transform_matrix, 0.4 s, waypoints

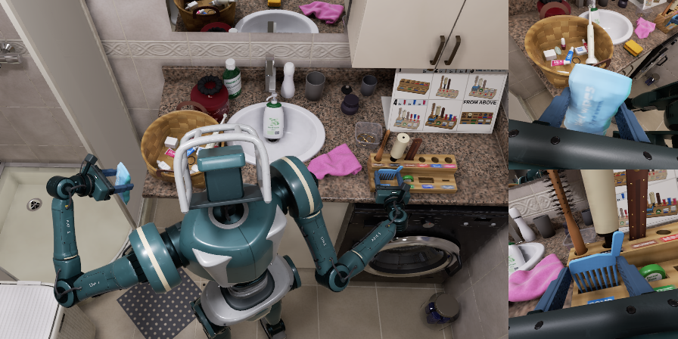R 52 -634 961, 83 -52 -21, -53 -85 -2, 68. L 397 200 1131, 14 -77 -62, -98 -18 0, 61. Base. Camera -460 182 2327, 48 -25 -84, -49 -87 -2
right matrix: 0.167 -0.534 0.829 0.052 -0.124 -0.845 -0.520 -0.634 0.978 -0.016 -0.208 0.961; gripper: 0.068
left matrix: 0.106 -0.984 0.140 0.397 -0.616 -0.175 -0.768 0.200 0.781 -0.005 -0.625 1.131; gripper: 0.061
base: 0.000 0.000 0.000

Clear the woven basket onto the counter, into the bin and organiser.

right matrix: 0.167 -0.535 0.828 0.051 -0.125 -0.845 -0.521 -0.634 0.978 -0.016 -0.208 0.952; gripper: 0.065
left matrix: 0.106 -0.984 0.140 0.397 -0.616 -0.175 -0.768 0.200 0.781 -0.005 -0.625 1.132; gripper: 0.059
